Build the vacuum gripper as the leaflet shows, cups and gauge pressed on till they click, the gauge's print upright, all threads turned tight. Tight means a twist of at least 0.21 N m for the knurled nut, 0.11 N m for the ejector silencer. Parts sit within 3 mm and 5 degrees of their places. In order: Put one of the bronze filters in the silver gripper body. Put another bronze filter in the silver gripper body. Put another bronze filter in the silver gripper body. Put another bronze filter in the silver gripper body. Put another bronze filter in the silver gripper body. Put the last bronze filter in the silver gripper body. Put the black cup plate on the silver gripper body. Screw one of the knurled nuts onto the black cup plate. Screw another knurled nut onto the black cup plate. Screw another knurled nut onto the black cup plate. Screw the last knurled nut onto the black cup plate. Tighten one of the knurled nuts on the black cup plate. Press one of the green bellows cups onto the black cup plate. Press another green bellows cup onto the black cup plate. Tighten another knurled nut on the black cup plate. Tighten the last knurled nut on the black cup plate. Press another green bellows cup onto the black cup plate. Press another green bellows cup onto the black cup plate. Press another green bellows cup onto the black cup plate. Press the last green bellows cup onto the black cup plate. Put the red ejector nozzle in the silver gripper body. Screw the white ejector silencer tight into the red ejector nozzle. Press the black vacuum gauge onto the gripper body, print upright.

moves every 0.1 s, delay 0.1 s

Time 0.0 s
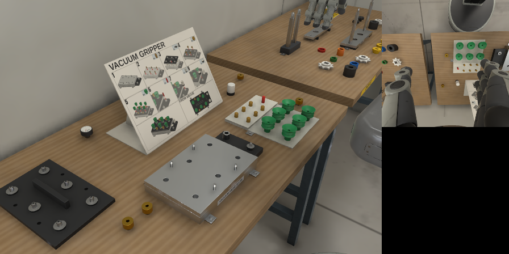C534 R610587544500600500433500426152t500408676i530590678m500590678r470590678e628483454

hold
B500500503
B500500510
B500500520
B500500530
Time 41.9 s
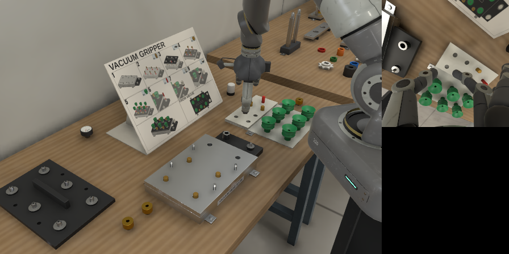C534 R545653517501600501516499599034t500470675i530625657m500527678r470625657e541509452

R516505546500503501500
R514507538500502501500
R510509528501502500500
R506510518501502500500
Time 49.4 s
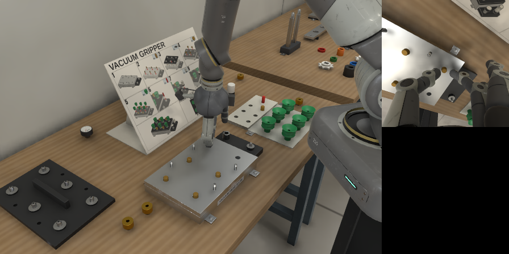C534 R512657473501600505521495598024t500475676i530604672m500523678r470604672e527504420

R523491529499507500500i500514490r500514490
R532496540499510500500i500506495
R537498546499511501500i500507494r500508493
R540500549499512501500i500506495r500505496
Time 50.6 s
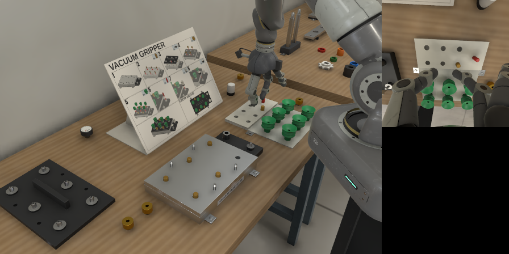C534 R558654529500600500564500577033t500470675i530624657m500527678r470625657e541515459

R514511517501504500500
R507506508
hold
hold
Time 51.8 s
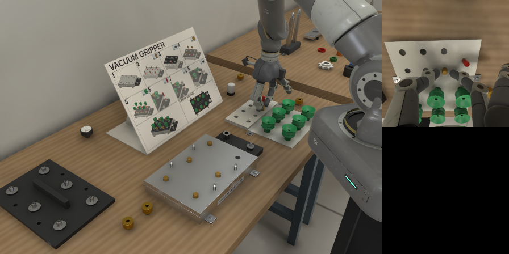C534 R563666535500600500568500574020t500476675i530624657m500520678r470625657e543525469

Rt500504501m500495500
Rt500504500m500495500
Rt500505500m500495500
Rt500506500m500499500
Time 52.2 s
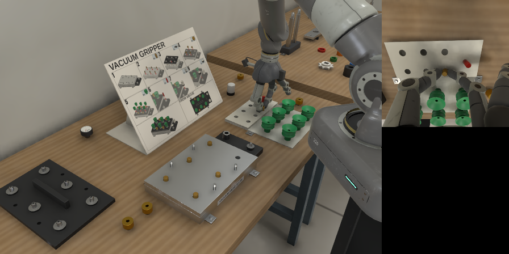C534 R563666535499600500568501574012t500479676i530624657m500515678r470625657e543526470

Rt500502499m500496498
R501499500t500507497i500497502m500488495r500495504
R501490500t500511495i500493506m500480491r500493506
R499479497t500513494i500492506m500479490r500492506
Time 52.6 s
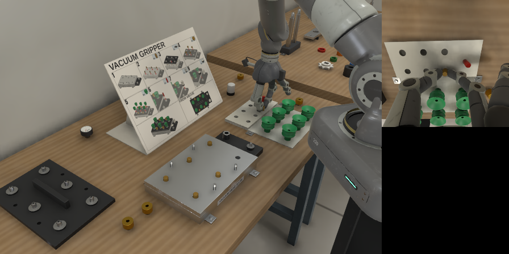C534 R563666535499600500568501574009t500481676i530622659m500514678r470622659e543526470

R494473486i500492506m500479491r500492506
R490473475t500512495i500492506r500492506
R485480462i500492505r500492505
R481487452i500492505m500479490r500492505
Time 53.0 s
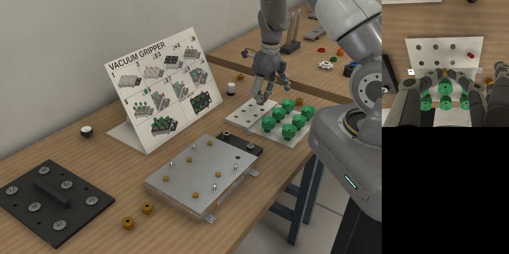C534 R560655527499600501568500574008t500482675i530613666m500513678r470613666e543517462

R479494447i500492505r500492505
R479498446500501499500i500492505r500492505
R478500446i500492505r500492504
R478500445i500492504r500492504
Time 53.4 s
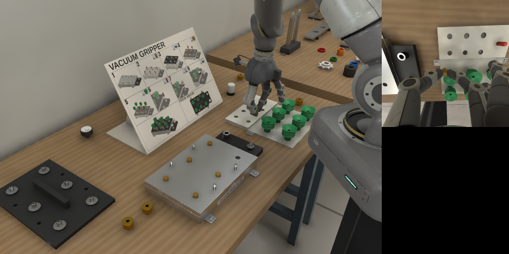C534 R551652504500600501568499573008t500482675i530603672m500513678r470603672e539506446

R478500445r500493504
R479500446
R479501447i500497501r500497502
R479502448
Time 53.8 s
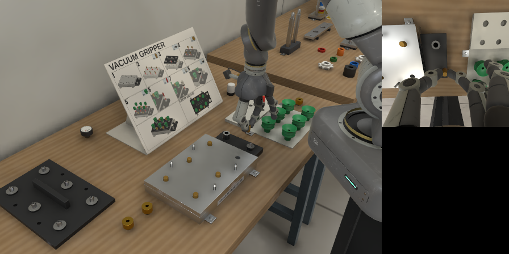C534 R541652479500600501568499573008t500482675i530597675m500513678r470596676e537499430

R482503454
R485504462499500500500
R489506472
R492507481
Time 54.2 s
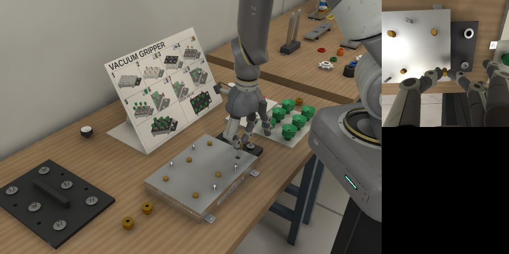C534 R533654460500600501568499573008t500482675i530595676m500513678r470595676e536496418

R496504490
R499501497
hold
hold
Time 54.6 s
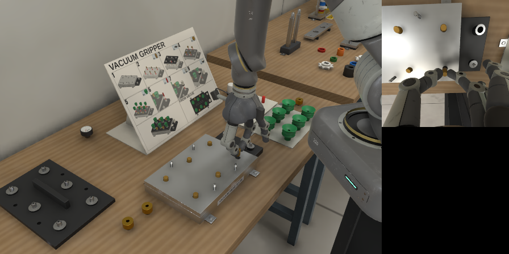C534 R532655456500600501568499573008t500482675i530595676m500513678r470595676e535496416

R500501500501500499500
R500503500502500497500
R500504500503500497500
R500505500
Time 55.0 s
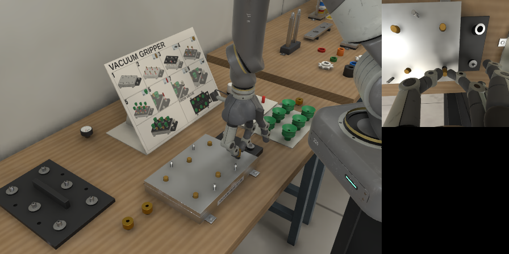C534 R532656457503600502568496573008t500482675i530595676m500513678r470595676e533497415

R500505500
R500505500
R500504500
R500504500
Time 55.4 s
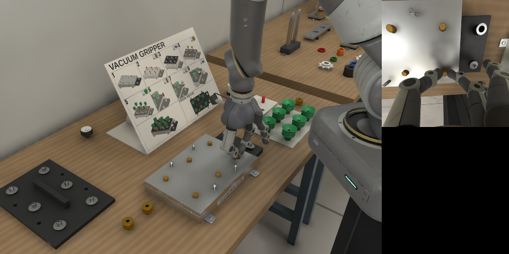C534 R532659456504600503568495573008t500482675i530595676m500513678r470595676e532498415

R500503500
R500502500
R500500500
hold
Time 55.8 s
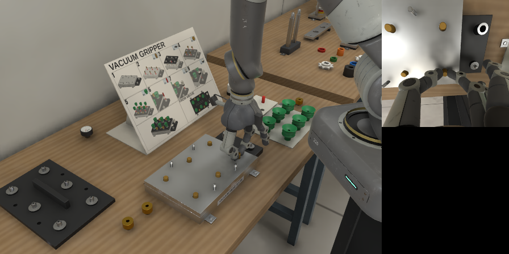C534 R532659456503600503568495573008t500482675i530595676m500513678r470595676e531499416

hold
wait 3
R500500500500499500500t500506498m500489495
Rt500501500m500499500
Rt500498500m500501500
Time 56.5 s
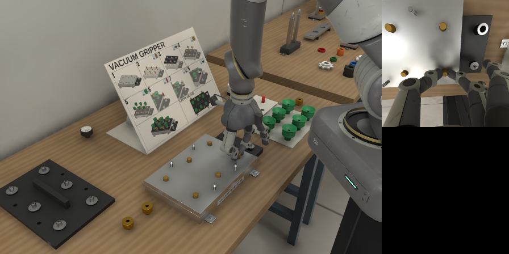C534 R532659457503600504568495574008t500482675i530595676m500514678r470595676e531499416

Rt500497500m500502500
Rt500496500m500503499
R500499500t500491500i500509496m500509499r500508496
R500491500t500490501i500517491r500517491
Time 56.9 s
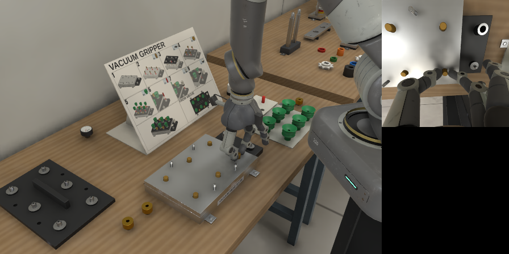C534 R532659457503600503568495574014t500479675i530595676m500517678r470595676e531499416

R500483500499501500500t500494500i500517491m500506500r500523486
R501482500498501502500t500499500i500516489r500519487
R501487501497500503500t500501500i500514489
R501494501i500511491r500508493
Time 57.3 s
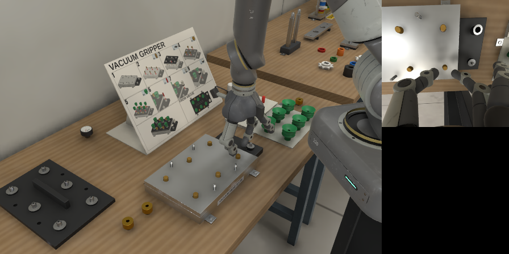C534 R532653456501600502568498573028t500473675i530614665m500524678r470618663e535495413

R500498500i500508494
Rr500504497
hold
Rt500499501
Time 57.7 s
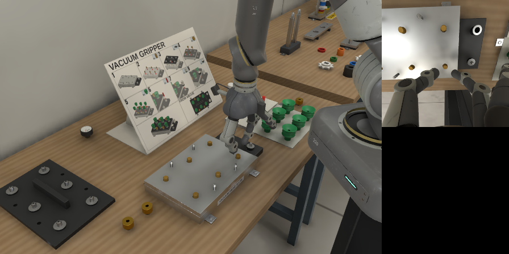C534 R532652456500600500568499573027t500473676i530625657m500524678r470624657e537494413

Rt500490504i500495504m500510503r500495504
Rt500469507i500485511m500527505r500485511
Rt500449504i500474517m500550504r500474517
Rt500444497i500472516m500551498r500472516
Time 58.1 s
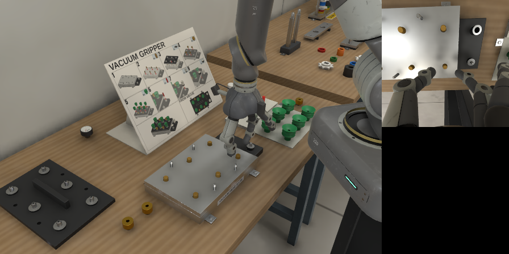C534 R532652457501600500568499573059t500458681i530615664m500540682r470616664e537494413

Rm500536496r500479511
Rt500476493i500489505m500522494
Rt500489496m500511497
Rt500495498
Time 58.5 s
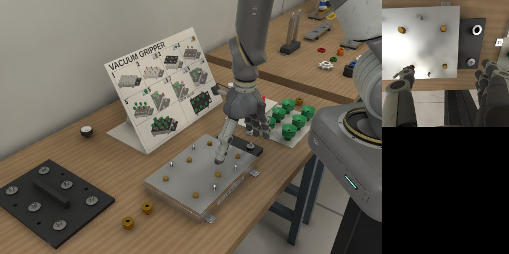C534 R532652457501600500568499573152t500411677i530592677m500586679r470592677e537494413

R498499500t500502499i500495501m500496500r500495501
R489496497t500511499i500487500m500488500r500487500
R477492494t500511500m500488500
R462493489500499500500t500510499i500489499m500489499r500489499
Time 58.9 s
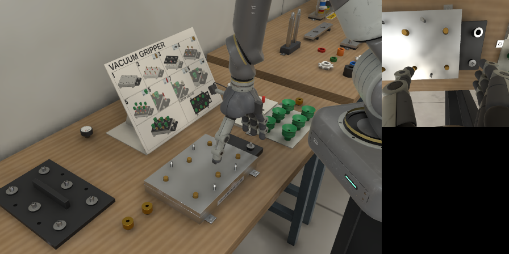C534 R529650456500600500568500573142t500415676i530582679m500581679r470582679e537494411

R451497486500498500500t500508500i500489500m500489500r500489500
R443499485t500507500i500488500m500488500r500488500
R441499484499498500500t500506500i500487500m500488500r500488500
R440500483t500507500i500488500m500488500r500488500
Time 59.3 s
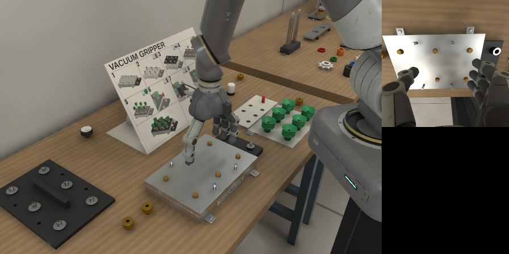C534 R506649450501600500567499575119t500425676i530568678m500567678r470568678e530498400

R439500484500498501500t500508499i500488500m500488500r500488500
R439500484500498501500t500509499i500488500m500488500r500488500
R439500483500498501500t500509499i500488500m500488500r500488500
R440500483500498501500t500510500i500488500m500488500r500488500
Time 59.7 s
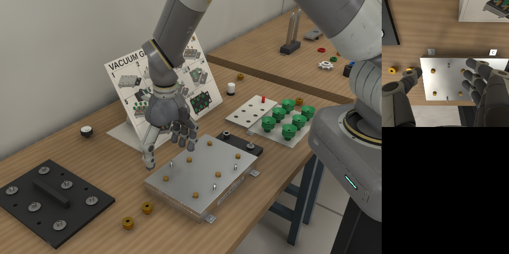C534 R479649443501600500564499576096t500433676i530554678m500553678r470554678e521507390

R439500484500498501500t500511500i500488500m500488500r500488500
R439500484500498501500t500511500i500488500m500488500r500488500
R439501484500498501500t500511500i500488500m500488500r500488500
R440500484t500511500i500488500m500488500r500488500
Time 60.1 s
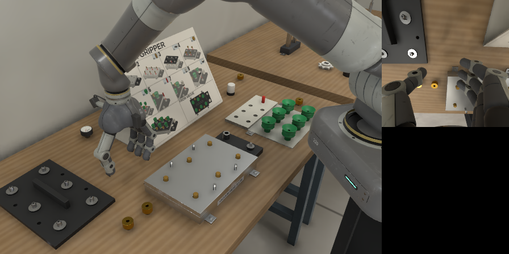C534 R452649435501600500562499578071t500444676i530540678m500539678r470540678e512518385

R440500484500498501500t500512500i500488500m500489500r500488500
R441501485t500512500i500495500m500495500r500495500
R443502485499498502500t500512500i500496500m500496500r500495500
R449504487499498502500t500512500i500498500r500498500
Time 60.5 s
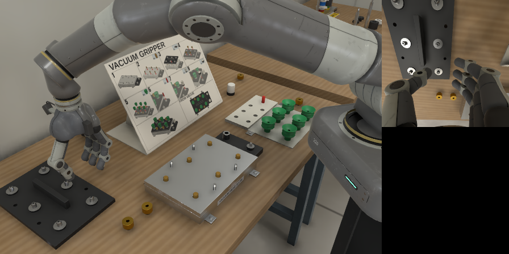C534 R425649428502600500560499580048t500457676i530529678m500528678r470529678e503534385

R455506489t500512500
R466508492500499501500t500502500i500498500m500498500r500498500
R476510495t500501500i500499500m500499500r500499500
R487507498t500502500
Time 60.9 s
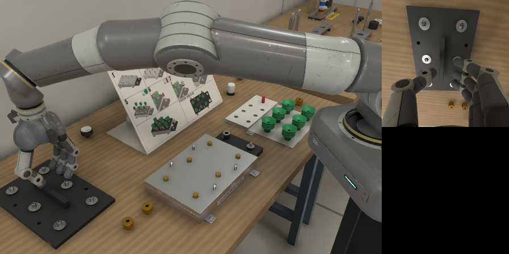C534 R408652423502600500559499581036t500467676i530526678m500526678r470526678e496552391

Rt500508498i500497499m500497499r500497499
Rt500505500i500501500m500501500r500501500
Rt500504499i500498500m500498500r500498500
R500501500t500501501
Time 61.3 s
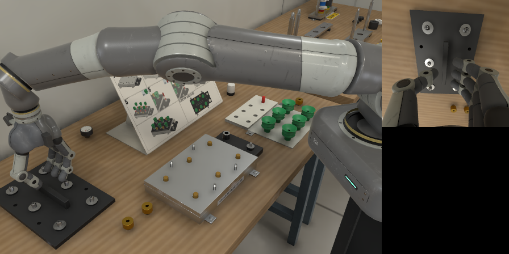C534 R406653423501600500559500581030t500471675i530525678m500525678r470525678e495556393

R500508500t500504500i500496500m500496500r500496500
R500517500500500501500i500496500m500495500r500496500
R499521501t500504500i500496500m500495500r500496500
R500519500t500504500i500496500m500495500r500496500
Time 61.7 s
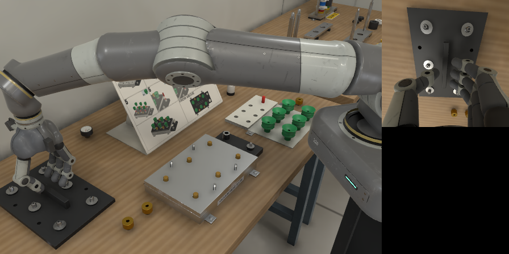C534 R406659423500600500559500581023t500474675i530522678m500521678r470522678e495558393

R500516500i500496500m500495500r500496500
R500513500t500504500i500496500m500495500r500496500
R500508500t500504500i500496500m500495500r500496500
Ri500496500m500495500r500496500
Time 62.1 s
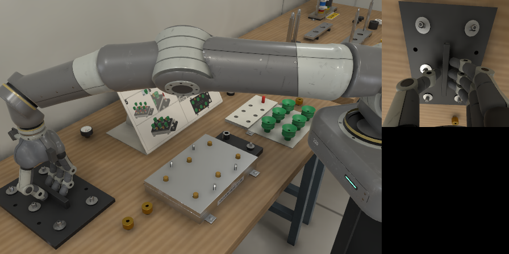C534 R406665423500600500559500581014t500478675i530517678m500516678r470517678e494563394

Rt500504500i500496500m500500499r500496500
Rt500499500i500496500m500501499r500495500
Rt500503499i500499499m500497499r500498499
Rt500518492i500491496m500488496r500491496
Rt500532483i500484492m500481492r500484492
Rt500537478i500480490m500478490r500479490
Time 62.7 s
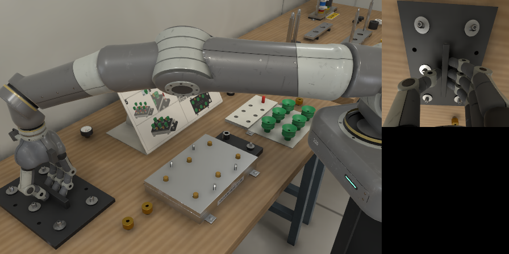C534 R406665423500600500559500581010t500481675i530514678m500514678r470514678e494563394

Ri500480491
hold
Rt500535480
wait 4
R500498500
hold
hold
R500485500
R502471500500499501500
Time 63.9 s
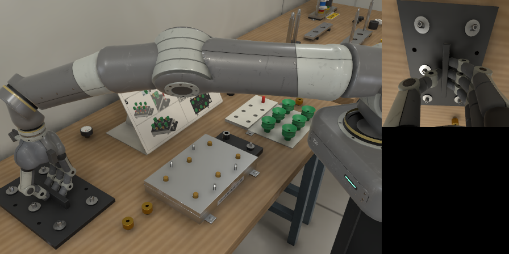C534 R405666423500600500559500581007t500483674i530513677m500513677r470513677e494563394

R511457502500495501500
R522450505500490500500
R534456508501485500500
R543468510501482499500
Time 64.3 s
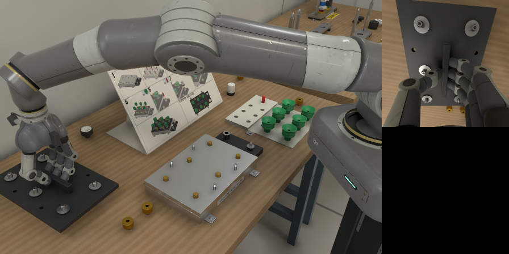C534 R410651424499600500552500585007t500483674i530514677m500514677r470514677e498548390

R551479510501479499500
R556486512501476499500
R561492513501474499500
R562495514502473499500
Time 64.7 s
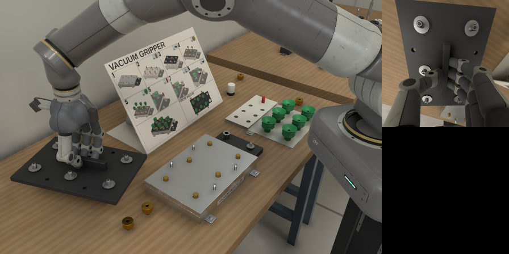C534 R432642428499600501522499597007t500483674i530514677m500514678r470514677e509523387

R562496514502473499500
R563497514501473499500
R563497514501473499500t500534480m500477490
R563497514501473499500
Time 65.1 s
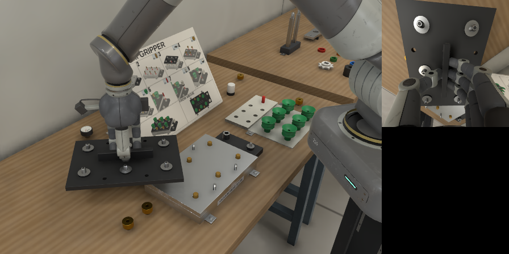C534 R459641434497600503481496598007t500483674i530514677m500514678r470514677e522505393

R562498513501473499500
R562499514501473500500
R558502513501475500500
R550505511501479500500
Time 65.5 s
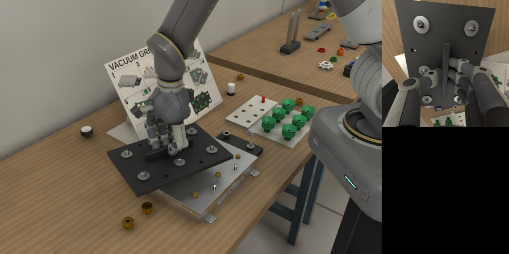C534 R487642440495600504442494581007t500483674i530514677m500513678r470514677e537493403

R538508508501483499500
R526510506500488499500
R516508503500494499500
R507502501500498500500
